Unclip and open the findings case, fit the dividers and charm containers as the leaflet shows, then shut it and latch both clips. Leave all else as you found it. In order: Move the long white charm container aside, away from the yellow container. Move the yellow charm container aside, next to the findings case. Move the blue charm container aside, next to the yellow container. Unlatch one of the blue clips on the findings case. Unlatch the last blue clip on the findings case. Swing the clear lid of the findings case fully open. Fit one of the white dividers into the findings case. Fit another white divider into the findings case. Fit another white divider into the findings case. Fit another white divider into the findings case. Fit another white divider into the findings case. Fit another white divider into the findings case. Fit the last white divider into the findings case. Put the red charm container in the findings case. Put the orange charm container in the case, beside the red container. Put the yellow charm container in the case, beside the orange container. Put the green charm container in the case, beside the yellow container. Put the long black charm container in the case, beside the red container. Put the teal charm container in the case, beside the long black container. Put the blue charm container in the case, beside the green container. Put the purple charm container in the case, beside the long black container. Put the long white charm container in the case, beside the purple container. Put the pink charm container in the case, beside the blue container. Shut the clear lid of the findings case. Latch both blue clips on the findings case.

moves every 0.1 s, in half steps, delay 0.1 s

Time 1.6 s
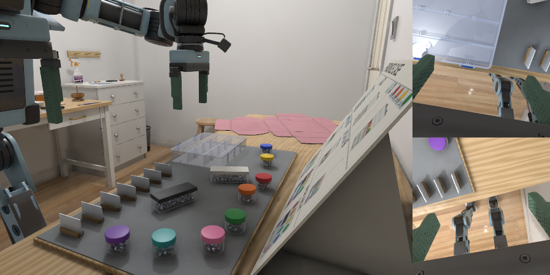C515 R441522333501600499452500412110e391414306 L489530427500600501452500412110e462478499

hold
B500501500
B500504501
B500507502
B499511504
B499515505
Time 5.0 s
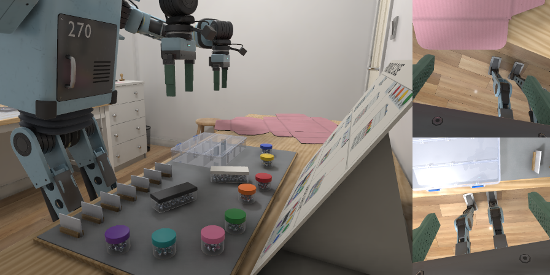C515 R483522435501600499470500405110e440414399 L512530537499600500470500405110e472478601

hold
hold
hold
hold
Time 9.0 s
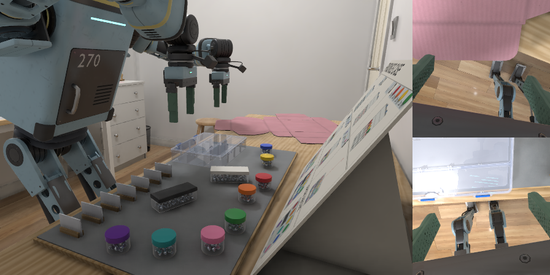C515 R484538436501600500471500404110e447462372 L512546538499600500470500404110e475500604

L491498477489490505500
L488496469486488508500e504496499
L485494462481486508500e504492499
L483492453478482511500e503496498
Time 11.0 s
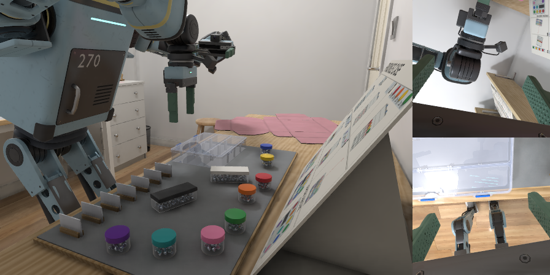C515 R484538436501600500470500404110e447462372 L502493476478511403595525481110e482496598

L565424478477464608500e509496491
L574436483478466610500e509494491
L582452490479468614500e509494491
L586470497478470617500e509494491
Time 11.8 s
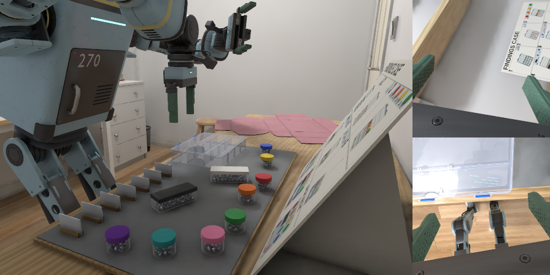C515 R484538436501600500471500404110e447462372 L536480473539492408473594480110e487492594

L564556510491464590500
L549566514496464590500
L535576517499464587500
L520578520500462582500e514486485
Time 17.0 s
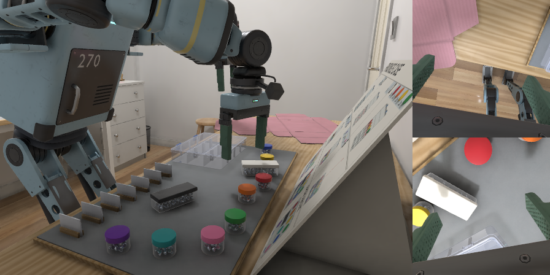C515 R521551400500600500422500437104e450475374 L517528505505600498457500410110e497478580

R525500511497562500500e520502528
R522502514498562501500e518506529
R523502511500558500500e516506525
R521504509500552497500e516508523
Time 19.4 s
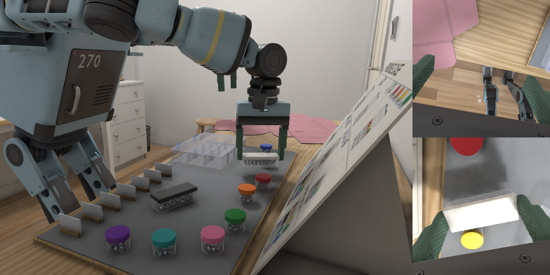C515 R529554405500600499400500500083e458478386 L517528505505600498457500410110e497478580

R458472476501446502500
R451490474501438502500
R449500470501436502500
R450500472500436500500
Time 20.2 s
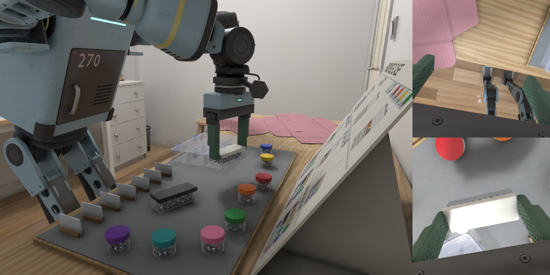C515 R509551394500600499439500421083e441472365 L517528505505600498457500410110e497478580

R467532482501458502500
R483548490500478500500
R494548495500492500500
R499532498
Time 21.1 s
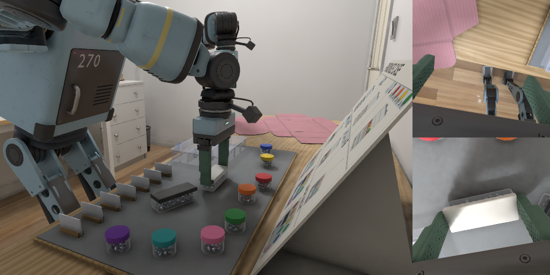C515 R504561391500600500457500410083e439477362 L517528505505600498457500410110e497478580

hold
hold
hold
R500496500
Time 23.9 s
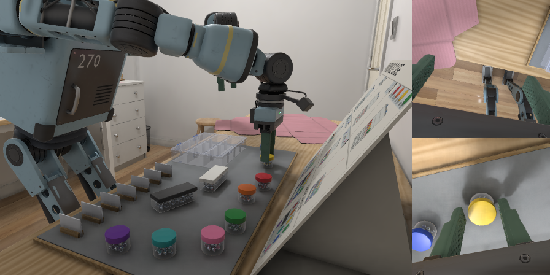C515 R537561419500600500457500410041e464486404 L517528505505600498457500410110e497478580

R500502500500500500484
hold
R500500500
hold
R500486500
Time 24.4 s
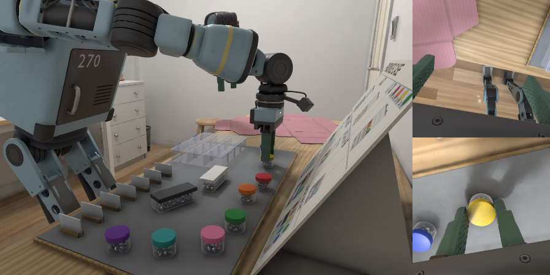C515 R537561419500600500457500410033e464487404 L517528505505600498457500410110e497478580

R500464500
R486452495500500500490
R460458489
R440466482
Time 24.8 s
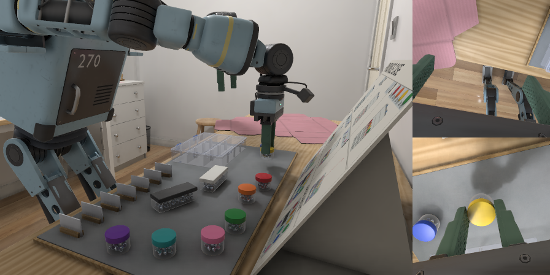C515 R536555418500600499457500410032e463482400 L517528505505600498457500410110e497478580

R420478479501500502500
R402492474
R393500471e439470408
R392500470e436472418
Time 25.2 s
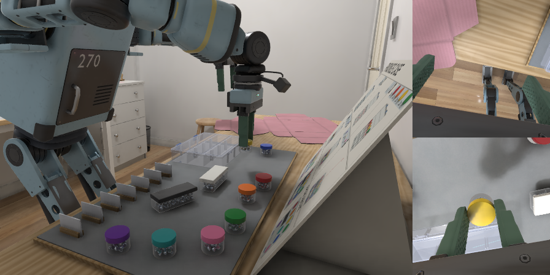C515 R518550413501600499457499410032e451472375 L517528505505600498457500410110e497478580

R393504471e435480426
R401510473502500503500e437490437
R429528480
R460548489
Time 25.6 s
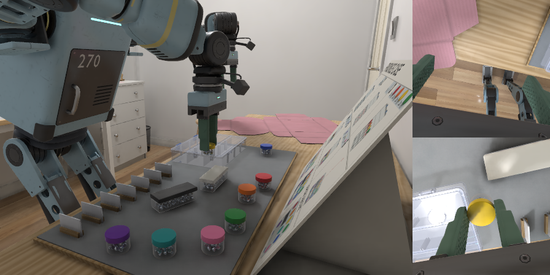C515 R497551407500600500457500410032e438470362 L517528505505600498457500410110e497478580

R484552495
R497536500
R500518500
R500508500
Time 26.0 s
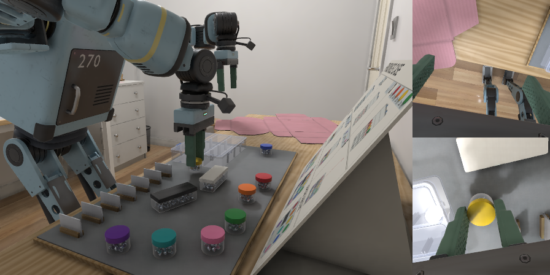C515 R493560406500600500457500409032e438474362 L517528505505600498457500410110e497478580

hold
R500500500
R500500500500500500510
hold
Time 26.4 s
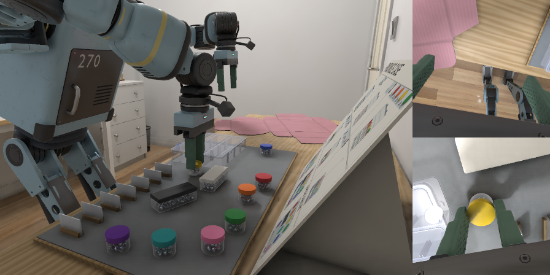C515 R493561406500600500457500409033e438474362 L517528505505600498457500410110e497478580

hold
hold
R500498500
R501480502
R504456502499500498512
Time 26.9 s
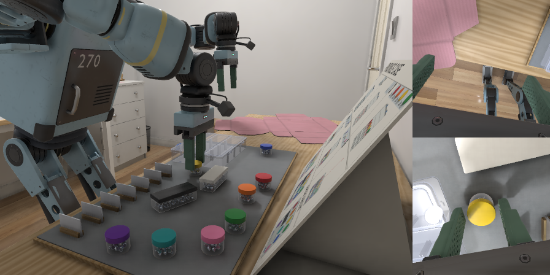C515 R493561406500600500457500410042e438474362 L517528505505600498457500410110e497478580

R526448518
R556456541498500497500
R581474557496500495500
R590492563496500495500e567500575
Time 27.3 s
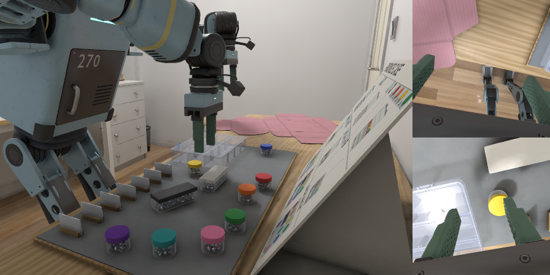C515 R501551412502600499457500409054e442470365 L517528504505600498457500410110e497478580

R592500566498500494500
R591500565497500492500
R591502565497500492500
R594502565497500492500
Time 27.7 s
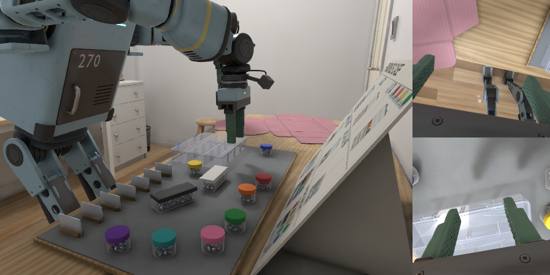C515 R523550427506600496457499410054e459473388 L517528505505600498457500410110e497478580

R589502562497500492500
R581504557497500492500
R563510543
R539520526498500494500
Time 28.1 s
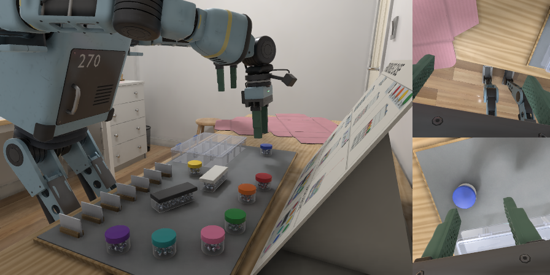C515 R538551439509599495457500410054e465478405 L517528505505600498457500410110e497478580

R520520510
hold
R502502499
hold
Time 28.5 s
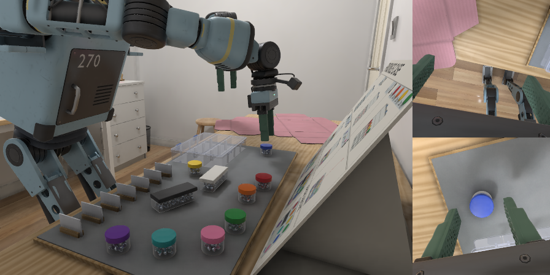C515 R542554441511599495457500410054e467482414 L517528505505600498457500410110e497478580

R499500498500500500494
R498510501
R497526502500500500487
R495536504
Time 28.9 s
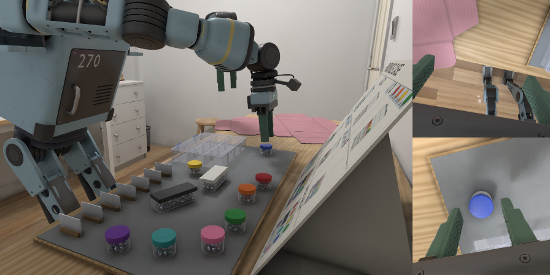C515 R541556441511599495457500410041e466483415 L517528505505600498457500410110e497478580

R498534501
R500522500
R500508500
hold
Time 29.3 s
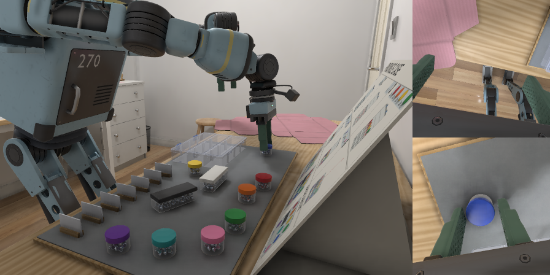C515 R541561441511599495457500410041e466486416 L517528505505600498457500410110e497478580

R500502500500500500484
hold
hold
hold
R500494500
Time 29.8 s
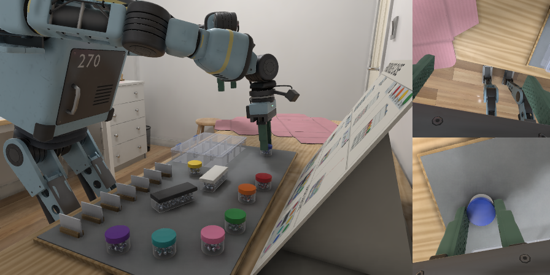C515 R541561441511599494457500410033e466486416 L517528505505600498457500410110e497478580

R498474501500500500490
R493456497
R473454487
R451460476
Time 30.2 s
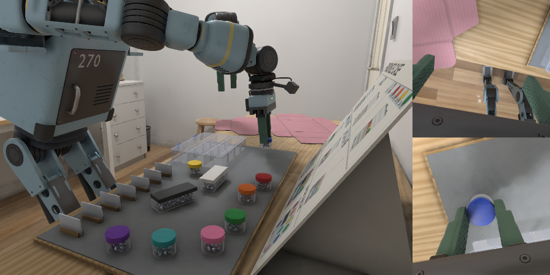C515 R539554441512599494457500410032e466481409 L517528505505600498457500410110e497478580

R431472466e478450408
R412486460
R400498457501500504500
R396502455
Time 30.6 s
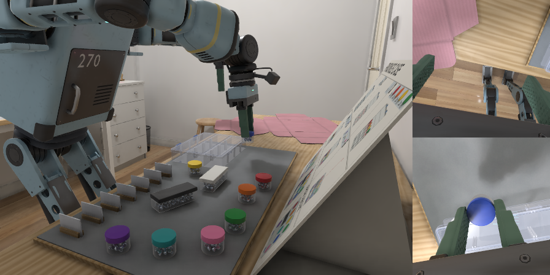C515 R525550434512599494457500410032e461473394 L517528505505600498457500410110e497478580

R394500453
R397500453
R397502453
R398500455e438482431
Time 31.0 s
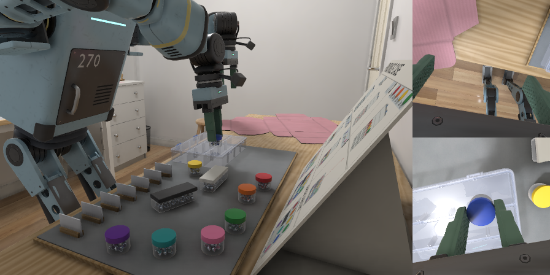C515 R503550424512599494457500410032e450468375 L517528505505600498457500410110e497478580

R398502455e436488435
R402508457e436494442
R423524465e450506457
R458542479e476520480
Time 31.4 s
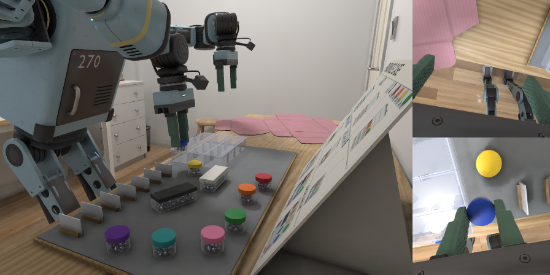C515 R483551415512599494457500410032e437466361 L517528505505600498457500410110e497479580

R480554492e499528496
R493544497
R500524500
hold
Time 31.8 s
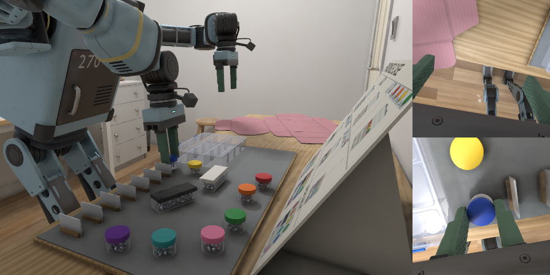C515 R479561413511599494457499410032e435471359 L517528505505600498457500410110e497479580

hold
R500500500
hold
R500500500500500500510 L496502491500508497460
L488506477501520494460
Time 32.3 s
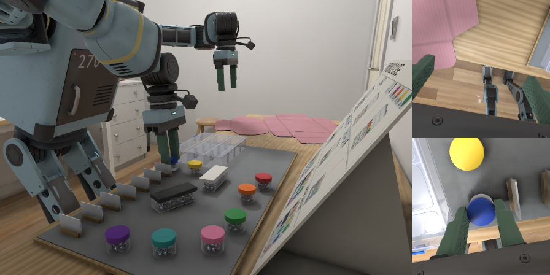C515 R479561413511599494457499410034e435471359 L517528504505600498457500410110e497479580

R500488500 L477510458503536490460e512498469
R500464500 L467514437504552485461e517498456
R506444505504508502500 L462514427503562480500e519500444
R511438515511522505500 L461518425504564482500e518504440
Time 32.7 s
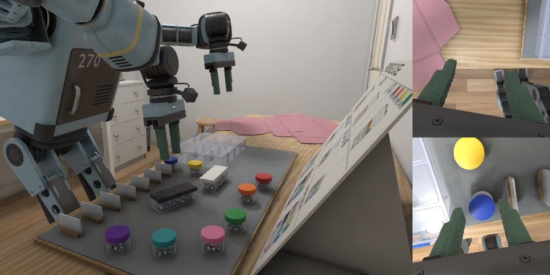C515 R479556413511599494457500410042e434468359 L512531494513599497432507427053e499478574

R522448526516538505508 L459518423505564479500
R529476533522550506500 L458520422504560475500
R531496539526558508500 L454526420505558469500
R535500541527562510500 L452528416507554463500
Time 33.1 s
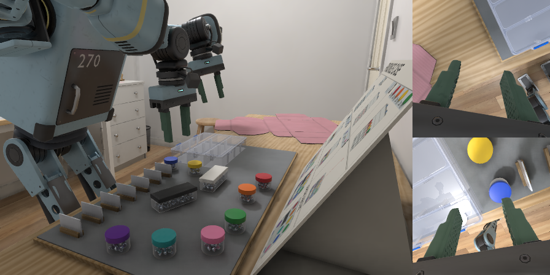C515 R483548419506600505432508428050e434466359 L503535478527596491409523465050e503480560

R535500541527560510500e515516511 L450530417507548455500
R536498543527560510500 L447534417505542449500
R535496541526560508500 L446536418503536446500e483512371
R535498541526560508500 L444538419503534446500
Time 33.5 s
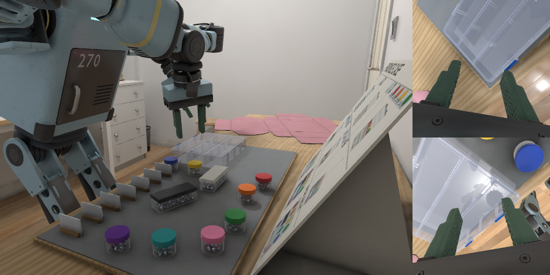C515 R492547429506597525405513473050e438471362 L491543458557580481419558501050e502483530

R536498540526560508500 L445534421503534446500
R539498541526562508500 L447532427503532449500
R538500539526560508500e507512507 L457524440502526459500
R534502537525556507500 L470516458502518472500
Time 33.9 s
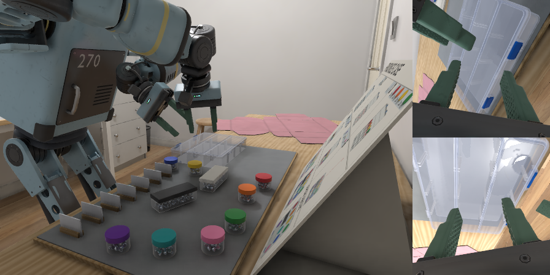C515 R500547438514591539402507519050e440474363 L480550442576556466447583519050e493487505

R528508529521544505500 L482510476500512483500
R518518519512528503500 L493506490
R510516510507516503500
hold
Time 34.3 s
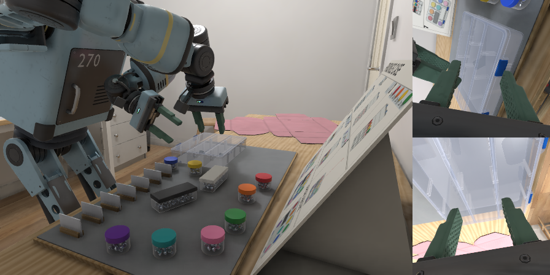C515 R504550442521587544409500542050e442477365 L478551439578550462455587521050e490489501

R500502500
hold
hold
hold
R500510500 L503518498502500499500
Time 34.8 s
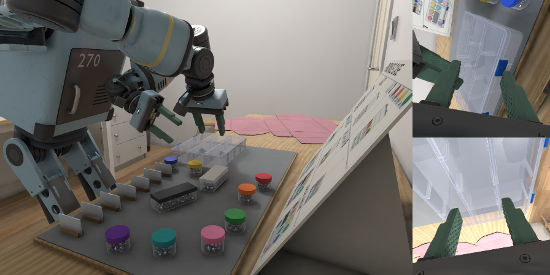C515 R504550442521587545410500543050e441478365 L478551439578550462455587521050e490488501

R500520500 L508534494e491516491
R500524500 L507538493
R501518502500502500500 L505530494e497524502
R501508502 L503518498e499520506
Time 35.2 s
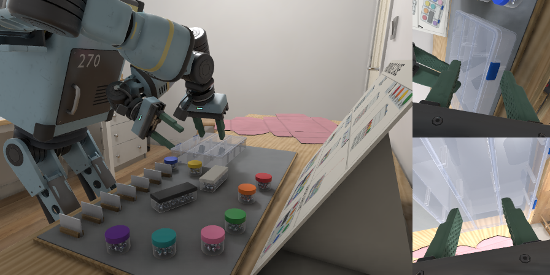C515 R504554442521587545410500543050e442480365 L479557438578550463455587522050e488493500

Le501508504
hold
hold
R499502498
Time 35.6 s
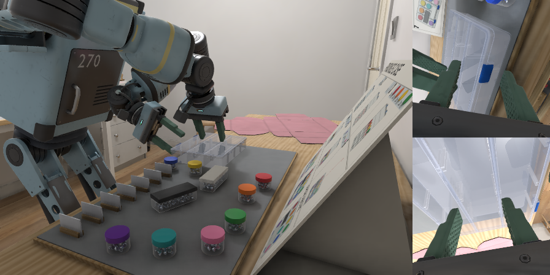C515 R504554443522587544410500544050e442480365 L479559438578550463455587522050e488494501

R500506500
R500512500
R500514500
R497516500
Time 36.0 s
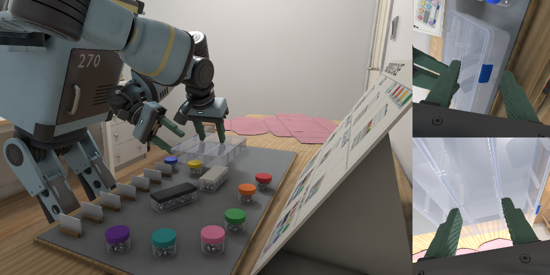C515 R504555443522587545410500544050e442481366 L479559438578550463455587522050e488494501

R497520500
R497524500
R497526500
hold
hold
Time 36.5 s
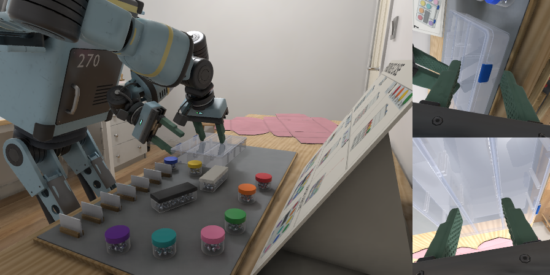C515 R504555443523586545410501544050e442481365 L479559438578550463455587522050e488494501

L514500492
L525500487502502499500
L528500487
L523500491
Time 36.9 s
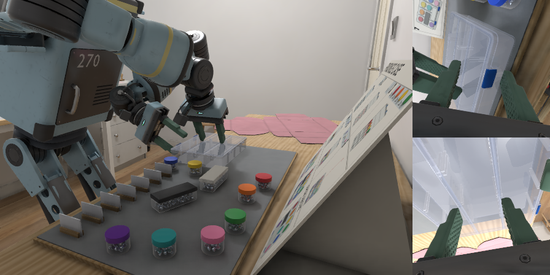C515 R504555443523586545410501544050e442481365 L482559436578550462456587523050e489493501

L513500493
hold
L510496497
R497526500 L510492497
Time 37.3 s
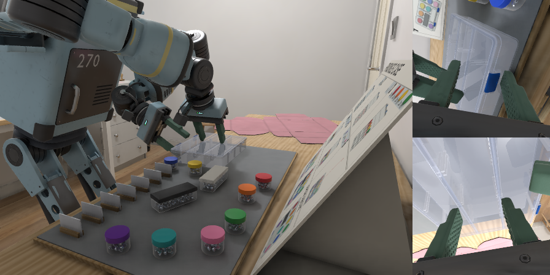C515 R504555443523586545410501544050e442481365 L483559435578551462455586523051e489493502

L509490499
L509490499499500498500
L509492499
L507492500
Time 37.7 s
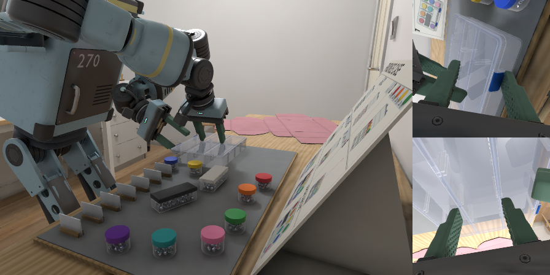C515 R505555443523586545410501544050e442481365 L483557436577551462454586523052e490492502

L506492498
L503490500
L501490502
L497490502
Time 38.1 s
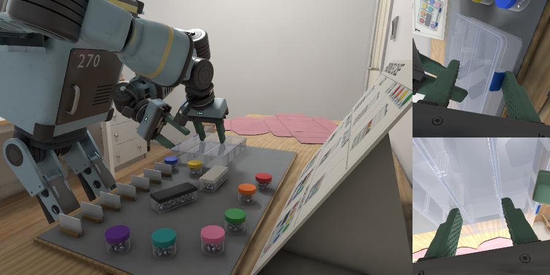C515 R505555443523586545410501544050e442481365 L482557436577551462455586523053e490492502

L495488504
L495488504
L497490502
R497528500 L496492505
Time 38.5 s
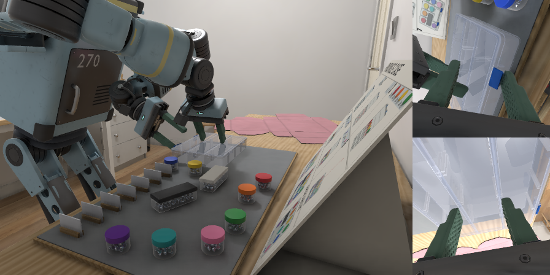C515 R505555443523586545410501544050e442481365 L481555437577551462455586523052e490491502

L494496519
L491504539e508500511
L508510563e521494532
L529512578e529490551
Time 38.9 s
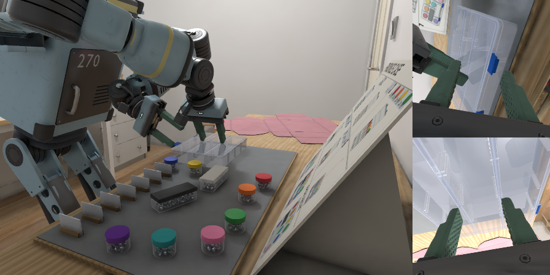C515 R505555443523586545410501544050e442482365 L480555445578550462456587523050e492491505

L532510565
L520508542
L511504519
L505502506
